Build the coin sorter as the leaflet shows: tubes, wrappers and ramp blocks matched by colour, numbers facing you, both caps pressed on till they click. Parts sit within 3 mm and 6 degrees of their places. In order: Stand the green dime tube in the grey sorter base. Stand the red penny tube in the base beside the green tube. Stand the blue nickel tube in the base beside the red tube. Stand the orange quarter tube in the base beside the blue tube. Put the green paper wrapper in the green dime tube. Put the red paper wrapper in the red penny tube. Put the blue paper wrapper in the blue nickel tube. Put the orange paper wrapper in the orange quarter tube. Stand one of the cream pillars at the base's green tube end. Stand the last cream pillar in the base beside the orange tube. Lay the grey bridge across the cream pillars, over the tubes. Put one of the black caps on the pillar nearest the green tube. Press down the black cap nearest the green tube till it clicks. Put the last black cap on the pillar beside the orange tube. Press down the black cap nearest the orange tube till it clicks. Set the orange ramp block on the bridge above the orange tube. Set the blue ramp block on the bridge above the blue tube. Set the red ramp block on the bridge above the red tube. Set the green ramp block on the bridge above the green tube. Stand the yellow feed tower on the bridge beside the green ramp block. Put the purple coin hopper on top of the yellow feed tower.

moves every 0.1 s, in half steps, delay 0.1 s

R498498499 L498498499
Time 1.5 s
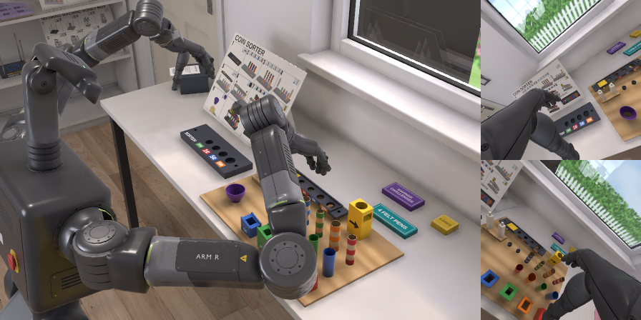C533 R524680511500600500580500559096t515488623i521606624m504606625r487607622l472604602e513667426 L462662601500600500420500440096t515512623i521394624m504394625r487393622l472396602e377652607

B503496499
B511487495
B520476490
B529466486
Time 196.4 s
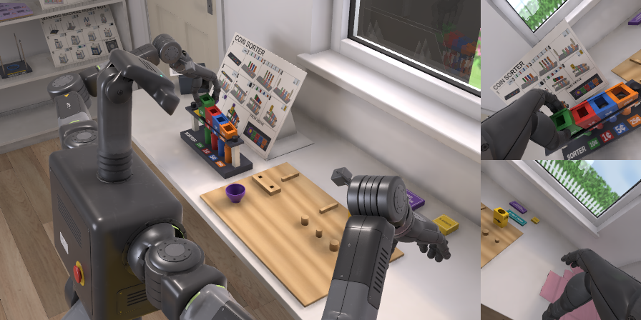C533 R566675436500600500585500553096t515488623i521606624m504606625r487607622l472604602e517666361 L467701645501600501415501447030t514476624i523432625m506431625r490457556l478458551e378668596

L499510498
L499510498
L499508498
L500504500
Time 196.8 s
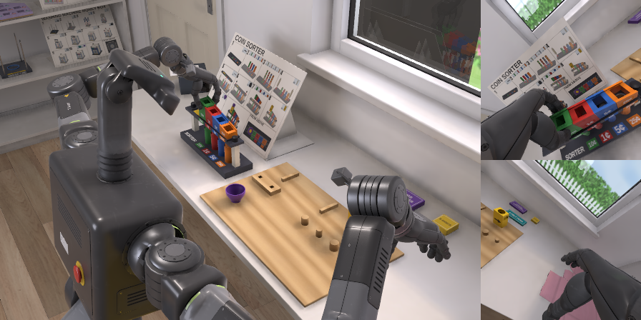C533 R566675436500600500585500553096t515488623i521606624m504606625r487607622l472604602e517666361 L467703644501600500415501447030t514476624i523432625m506431625r490457556l478458551e378668596

hold
hold
L499498498
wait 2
L499500498t503476493i499512497m500512496
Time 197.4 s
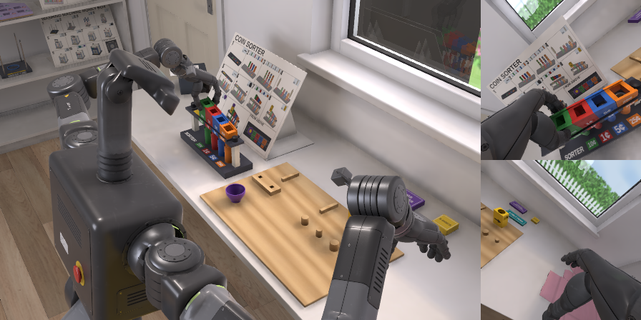C533 R566675436500600500585500553096t515488623i521606624m504606625r487607622l472604602e517666361 L467704644501600501415501447030t515477624i523431625m506431625r490457556l478458551e378668596

Lt501492498i500504499m500504499
Lt500501500i500499500m500499500
Lt500501500
Lt500501500i500498500m500498500
L500496500t500501500i500498500m500498500
L500478500t500505500i500494500m500494500r500501501l500501501
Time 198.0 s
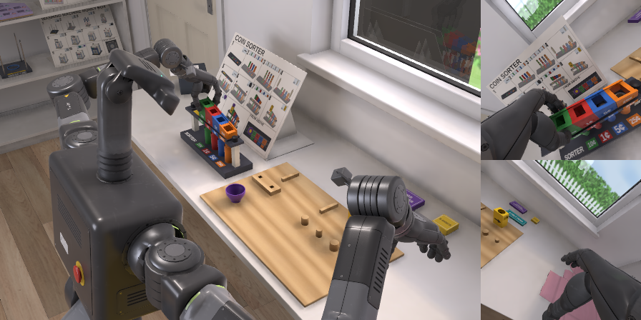C533 R566675436500600500585500553096t515488623i521606624m504606625r487607622l472604602e517666361 L467704644501600500415501447035t514479624i523429625m506429625r490457556l478458551e378668596

L499456498t500510500i500489500m500490500r500501502e505488505
L503430495t500508500i500491500r500502506l500501504e512482505
L508416490r500501504l501503505
L517428479t501501500r500502504l501501506
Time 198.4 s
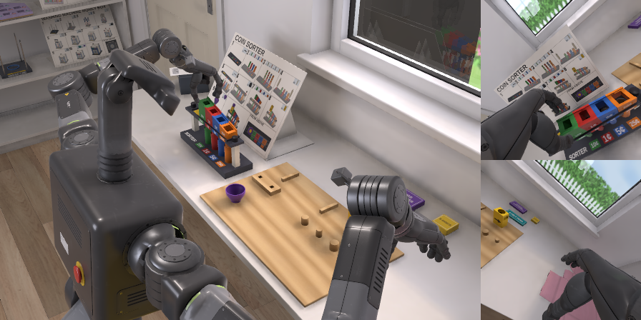C533 R566675436500600500585500553096t515488623i521606624m504606625r487607622l472604602e518666361 L468691644501600501415501447054t514488624i523419625m506419625r490459561l478460554e380666597

L530454467r500502503
L548482448r500501503l500499503
L562502431l500500502
L570514421r500500502
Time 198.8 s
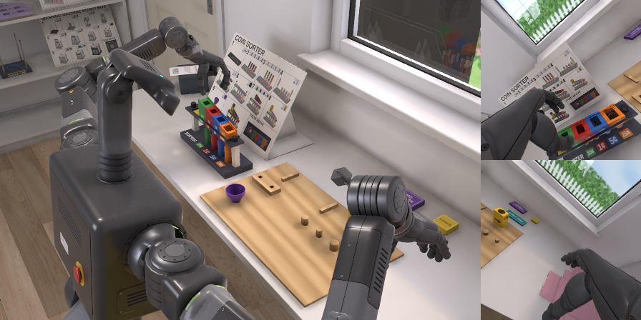C533 R566675436500600500585500553096t515488623i521606624m504606625r487607622l472604602e518666361 L477686633501600501415501447054t515488624i523419625m506419625r490461564l478460559e385664598

L573516418r500499502
L577516417
L575514417e556490509
L574516415
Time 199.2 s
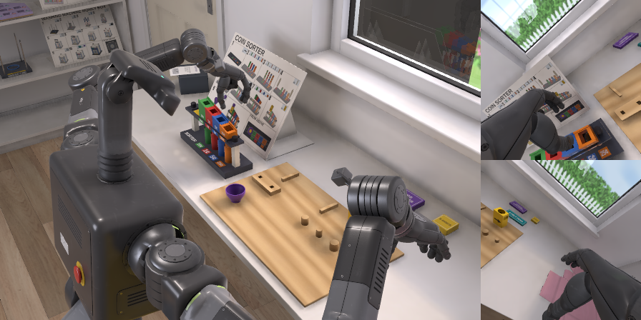C533 R566675436500600500585500553096t515488623i521606624m504606625r487607622l472604602e518666361 L492690616501600501415501447054t515488624i523419625m506419625r490460566l478461560e395664600

L573514418
L573516418
L575516417
L575516417498502501500e584492496
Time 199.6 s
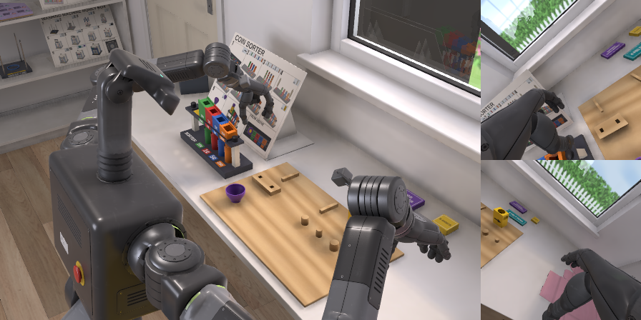C533 R566675436500600500585500553096t515488623i521606624m504606625r487607622l472604602e517666361 L508694599501600501415501447054t515488624i523419625m506419625r490460566l478461560e411663601

L573514418
L575512417500500500500
L573514418
L572516416
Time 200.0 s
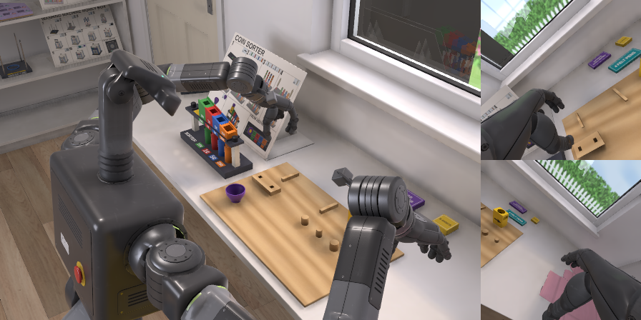C533 R566675436500600500585500553096t515488623i521606624m504606625r487607622l472604602e518666361 L524697582500600500415500447054t515488624i523419625m506419625r490460566l478461560e430662598

L572516416e590498467
L573514418e592492458
L572514420
L573514418
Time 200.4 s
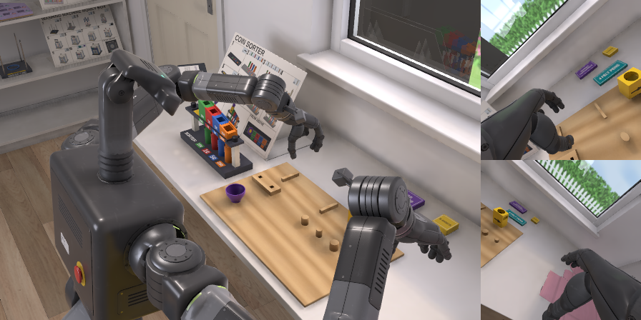C533 R566675436500600500585500553096t515488623i521606624m504606625r487607622l472604602e517666361 L539700564500600500415500447054t515488624i523419625m506419625r490460566l478461560e449662590

L573516418
L573514418
L573516418e581500426
L572514420e574500422
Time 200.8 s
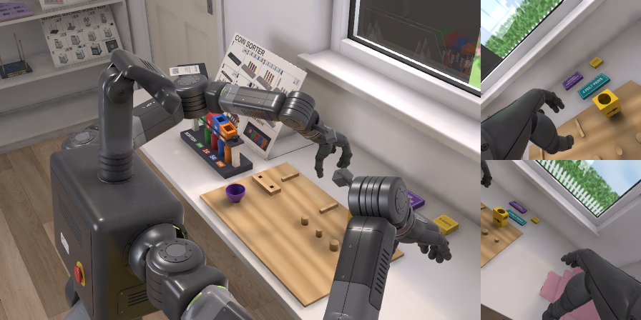C533 R566675436500600500585500553096t515488623i521606624m504606625r487607622l472604602e517666361 L555705547499600500415500447054t515488624i523419625m506419625r490460566l478461560e466663576

L568512423e567504419
L555522435e553512429
L539528454e535514447
L522528475
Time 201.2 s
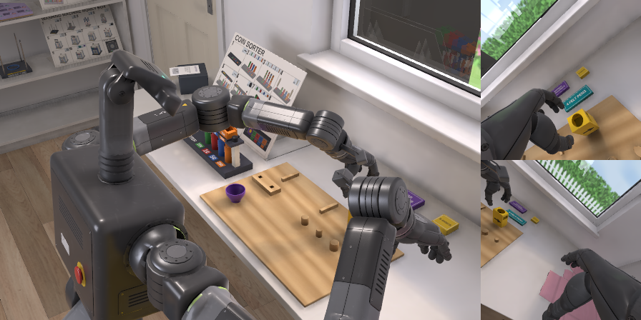C533 R566675435500600500585500553096t515488623i521606624m504606625r487607622l472604602e518666361 L567709533500600500415500447054t515488624i523419625m506419625r490460566l478461560e477665561

L508522492
L498514501
hold
hold
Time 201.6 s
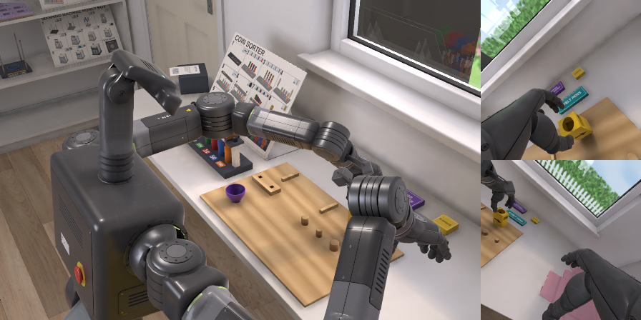C533 R566675436500600500585500553096t515488623i521606624m504606625r487607622l472604602e518666361 L569713532500600500415500447054t515488624i523419625m506419625r490460566l478461560e478666560

hold
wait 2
L494496502
hold
hold
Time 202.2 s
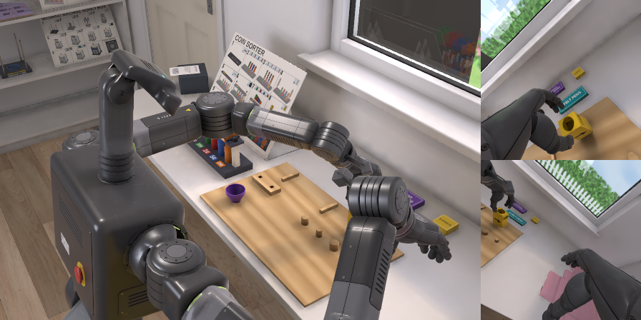C533 R566675436500600500585500553096t515488623i521606624m504606625r487607622l472604602e518666361 L568713532500600500415500447054t515488624i523419625m506419625r490460566l478461560e478666560

L498498501
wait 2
L498510501t500495500i500505500m500505500
L498522501500502500500
L498534501t500495500i500505500m500505500
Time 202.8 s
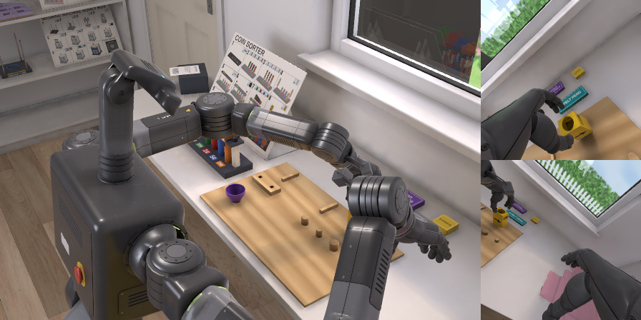C533 R566675436500600500585500553096t515488623i521606624m504606625r487607622l472604602e518666361 L568715532500600500415500448047t515485624i523422625m506422625r490460566l478461560e478668560

L496538501t500496500i500505500m501505500
L496534501t500496500i500505500m501505500
L498524501t500496500i500505500m500505500
L498514501t500496500i500505500m500505500
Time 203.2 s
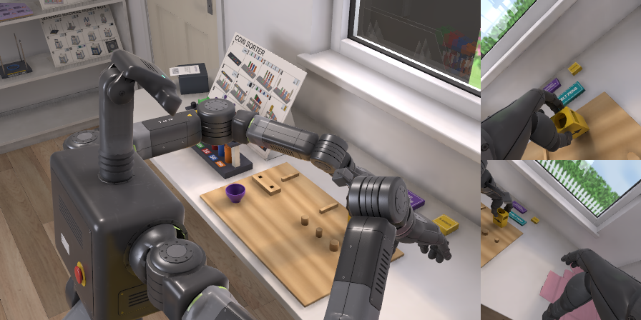C533 R566675436500600500585500553096t515488623i521606624m504606625r487607622l472604602e518666361 L569723532500600500415500448036t515480624i523429625m506429625r490460566l478461560e478672560

Lt500496500i500505500m500505500
Lt499500500i500505500m500505500
Lt500494499i500502500m500503499
Lt501481496i499507498m499507497r500500497l501500498
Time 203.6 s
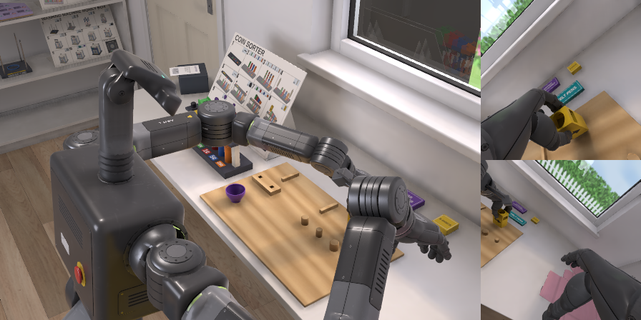C533 R566675436500600500585500553096t515488623i521606624m504606625r487607622l472604602e518666361 L569723532500600500415500448033t515480625i524432626m507432626r490460566l478461560e478672560

L497496503t503469491i499511496m499512495
L491482506t503468489i498514495m499514494r500500497l501500497
L484464517t503468489i498516495m500516494r500500497
L464448537r500500497l501500498e474470540
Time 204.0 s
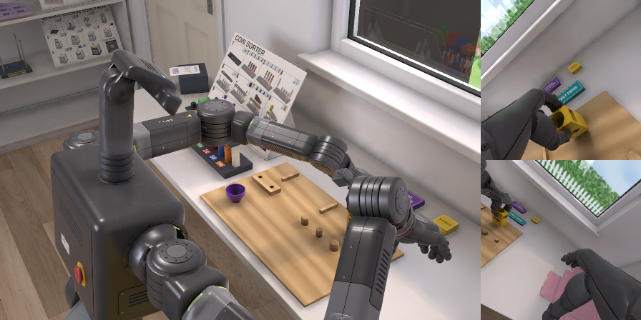C533 R566675436500600500585500553096t515488623i521606624m504606625r487607622l472604602e518666361 L566719534500600500415500448030t515477624i523432625m507432625r490460562l479461556e477671562

L447444558r500500497l500500498e457466562
L433448574r500500497l500500498e445472571
L428456580e433482574
L427460580r500499497l500499498e430484569
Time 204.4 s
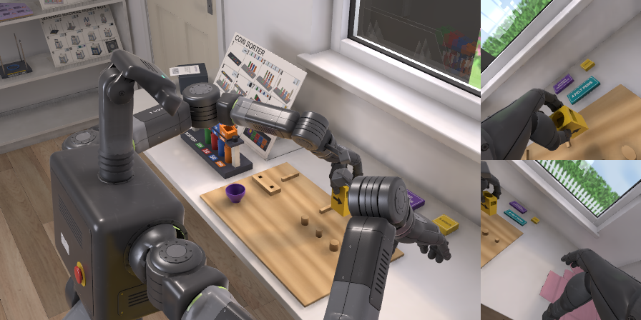C533 R566675436500600500585500553096t515488623i521606624m504606625r487607622l472604602e518666361 L553709550501600500415501448030t515477624i523432625m507432625r490460559l479460554e465665577

L425464581e424486564
L425462583e419488560
L425462583r499499499l500499498e419488551
L425464581e417490545
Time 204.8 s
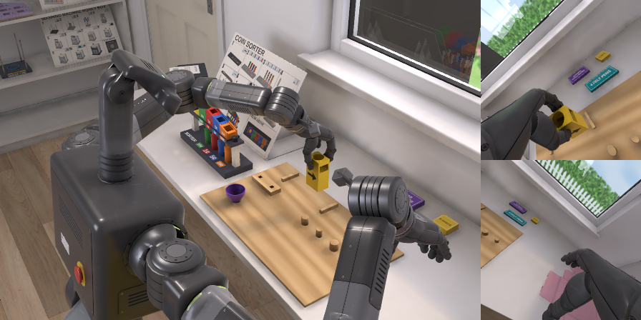C533 R566675436500600500585500553096t515488623i521606624m504606625r487607622l472604602e517666361 L540703565501600500415501448030t515477624i523432625m507432625r490459557l479459552e448663590

L425464583e417488539
L425466583r500498499
L425464583
L425464583
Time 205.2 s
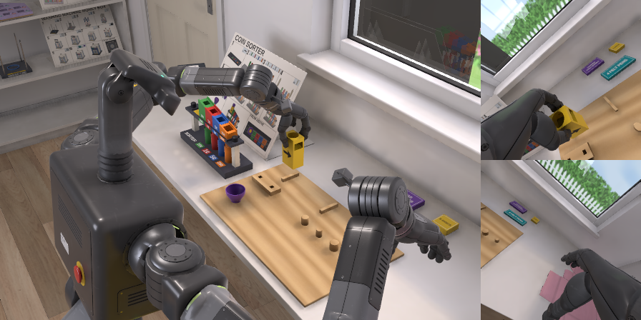C533 R566675436500600500585500553096t515488623i521606624m504606625r487607622l472604602e517666361 L525696582501600500415501448030t515477624i523432625m507432625r490457556l478459551e430661598

L425466581
L425464583
L423464583e424494508
L425464583e426490504
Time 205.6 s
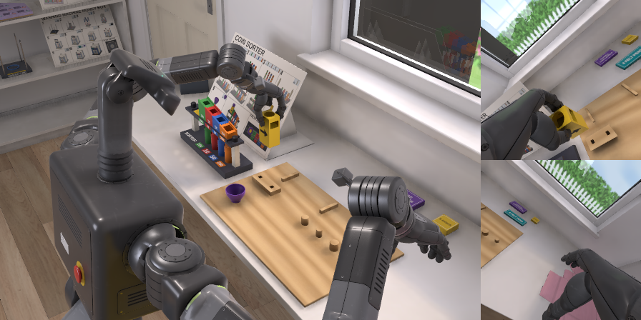C533 R566675436500600500585500553096t515488623i521606624m504606625r487607622l472604602e517666361 L508688601500600500415500448030t515477624i523432625m507432625r490457556l478459551e413661601

L427466580
L425462583500498500500
L425466581
L427464580
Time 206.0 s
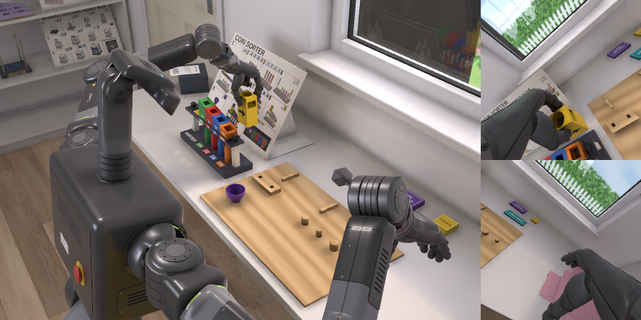C533 R566675436500600500585500553096t515488623i521606624m504606625r487607622l472604602e517666361 L493681618500600500415500448030t515477624i523432625m507432625r490457556l478459551e400661601

L425464583
L425464581
L425464581
L427466580
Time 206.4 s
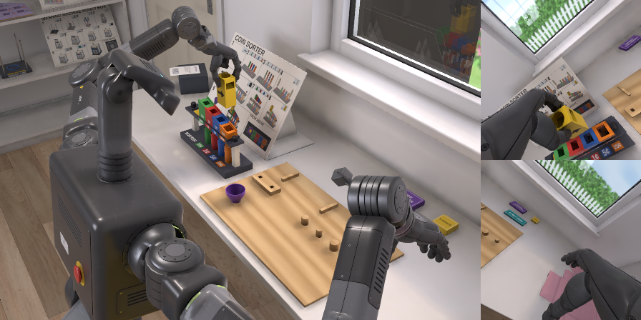C533 R566675436500600500585500553096t515488623i521606624m504606625r487607622l472604602e517666361 L477674636500600500415500448030t515477624i523432625m507432625r490457556l478459551e392661600

L427474580e481492497
L427490580e480494495
L430510577
L445544558
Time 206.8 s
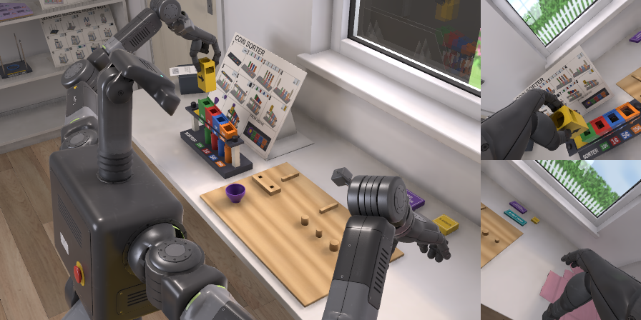C533 R566675436500600500585500553096t515488623i521606624m504606625r487607622l472604602e518666361 L464673651500600500415500448030t515477624i523432625m507432625r490457556l478459551e388660599

L463570539
L482576519
L493570506
L499552498
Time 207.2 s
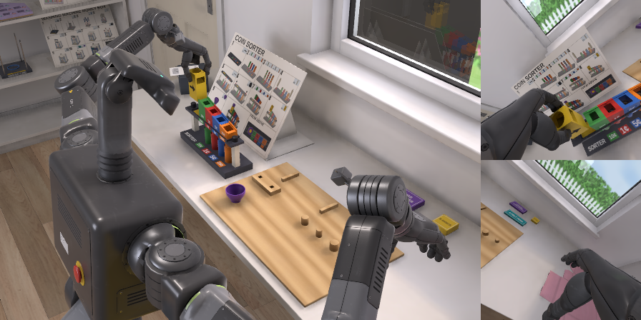C533 R566675436500600500585500553096t515488623i521606624m504606625r487607622l472604602e518666361 L460688656500600500415500448030t515477624i523432625m507432625r490457556l478459551e383665598

L499532496
L499514498
L499502498
hold
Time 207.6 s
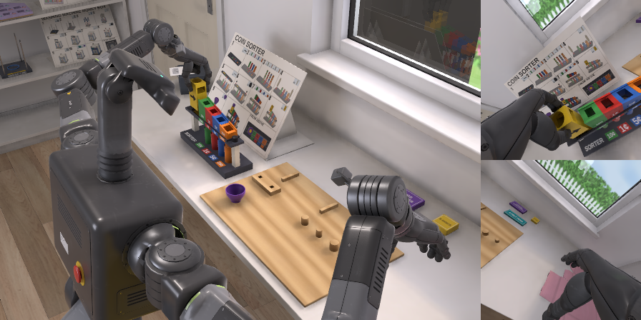C533 R566675436500600500585500553096t515488623i521606624m504606625r487607622l472604602e518666361 L459693656500600500415500447030t515477624i523432625m507432625r490457556l478459551e381666597

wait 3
L501498498
L503498495
hold
L499496498
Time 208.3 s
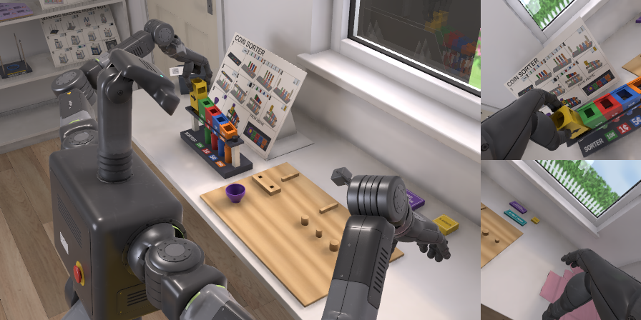C533 R566675436500600500585500553096t515488623i521606624m504606625r487607622l472604602e518666361 L460693656500600500415500448030t515477624i523432625m507432625r490457556l478459551e381666597

hold
hold
L501500496502502501500
L504504493504502501500
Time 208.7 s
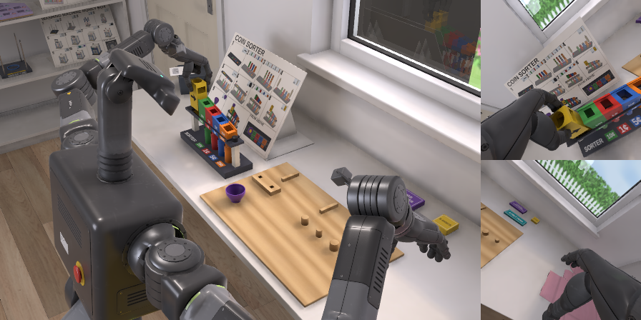C533 R566675436500600500585500553096t515488623i521606624m504606625r487607622l472604602e518666361 L460693656500600501414500448030t515477624i523432625m507432625r490457556l478459551e381666597

L502506493
L500506494
L501506496
L501508498
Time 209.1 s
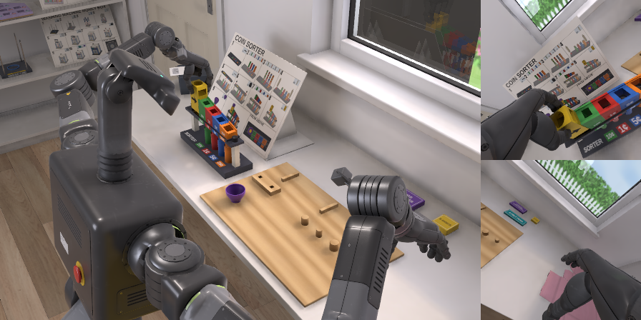C533 R566675436500600500585500553096t515488623i521606624m504606625r487607622l472604602e518666361 L460695655500600502414501448030t515477624i523432625m507432625r490457556l478459551e380666597

L499510498
L499510498
L499506498
L499502498
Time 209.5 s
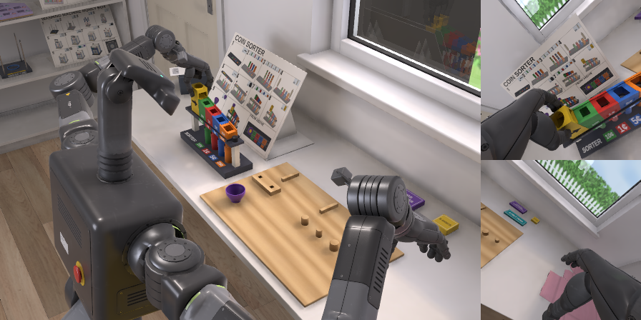C533 R566675436500600500585500553096t515488623i521606624m504606625r487607622l472604602e518666361 L461697655500600502414501448030t515477624i523432625m507432625r490457556l478459551e380667597

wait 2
L500500500t502476493i499512497m499513495
Lt501492498i500504499m499505498
Lt500501500i500499500m500499500
Lt500501500
L499498498t500501500i500498500m501498500
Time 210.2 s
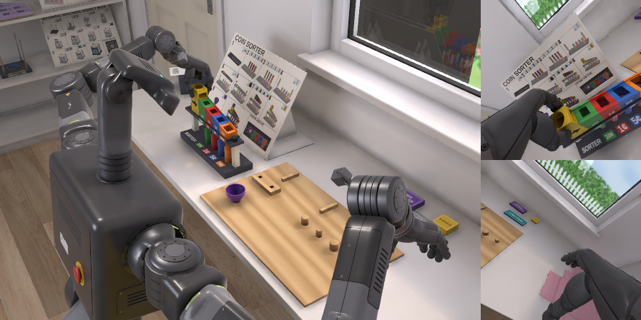C533 R566675436500600500585500553096t515488623i521606624m504606625r487607622l472604602e518666361 L461697655500600502414501448033t516479624i524430625m507431625r490457556l478459551e380667597

L499494498t500501500i500498500m500498500
L499478498t500505500i500494500m500494500r500501501l500501501
L499456498t500510500i500489500m500489500r500501502l501502503
L501432496t500513500i500485500m500485500r500502506l501502505
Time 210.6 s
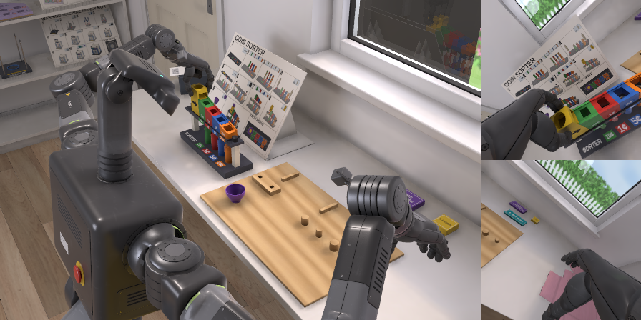C533 R566675436500600500585500553096t515488623i521606624m504606625r487607622l472604602e518666361 L461693655500600502414501448045t515484624i524424625m507424625r490458557l478460552e380666597

L503418489t500514500i500484500m499485500r500501504
L508432475i500490500r500501507
L514460459l500499503
L520494436r500501503
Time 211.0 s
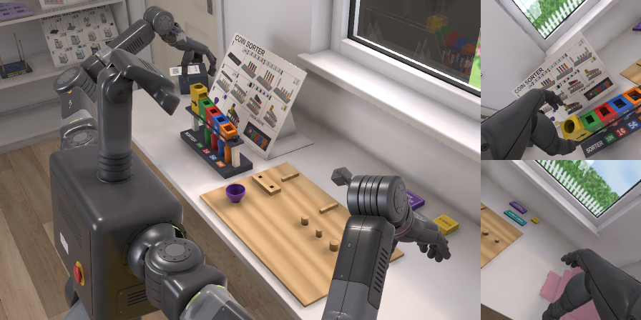C533 R566675436500600500585500553096t515488623i521606624m504606625r487607622l472604602e518666361 L462680650500600502414501448073t515497624i524409625m506409625r490460564l479461556e383664598

L527520418r500500502l500500502
L532534404498500501500r500500501l500500501
L534536397l500500501e478502494
L534538397l500500501e486500495
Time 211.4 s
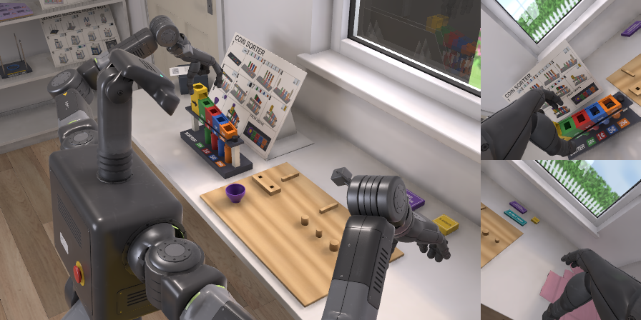C533 R566675436500600500585500553096t515488623i521606624m504606625r487607622l472604602e518666361 L469687629499600502415501448074t515498624i524409625m506409625r490460566l478460559e378666596

L536538397e493500498
L535538399
L534538397498500499500
L534538397
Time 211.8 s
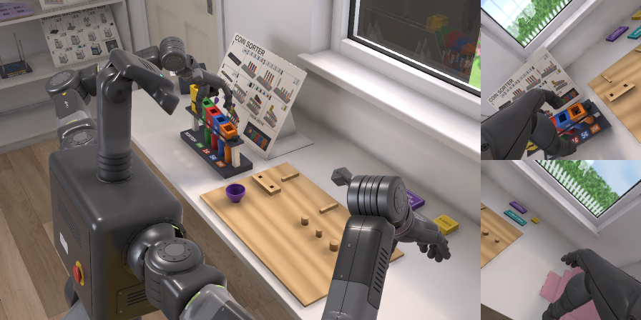C533 R566675436500600500585500553096t515488623i521606624m504606625r487607622l472604602e517666361 L476695610500600502415501448074t515498624i524409625m506409625r490460566l478460559e378666596

L535538399
L535538399498500501500
L535538399
L533536402e562500516
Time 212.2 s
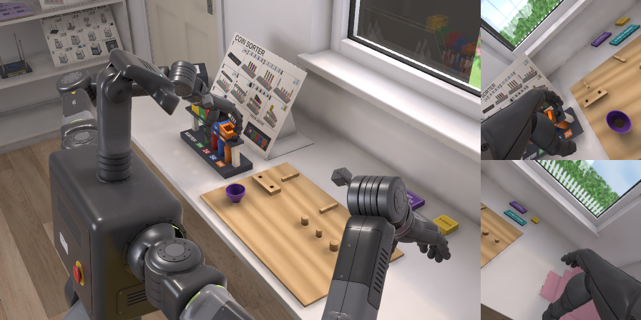C533 R566675436500600500585500553096t515488623i521606624m504606625r487607622l472604602e517666361 L484704586500600501415500448074t515498624i524409625m506409625r490460566l478460559e387667599

L531538409e568496513
L524550427e556508509
L516566446e543520507
L508578469
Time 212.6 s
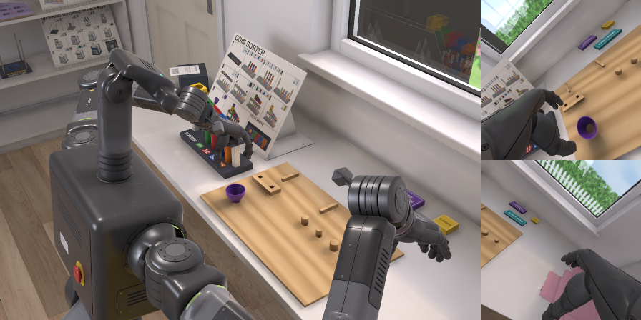C533 R566675436500600500585500553096t515488623i521606624m504606625r487607622l472604602e517666361 L488716572500600501415500448074t515498624i524409625m506409625r490460566l478460559e399668601

L505572486
L501552496
L498532499
L498514501
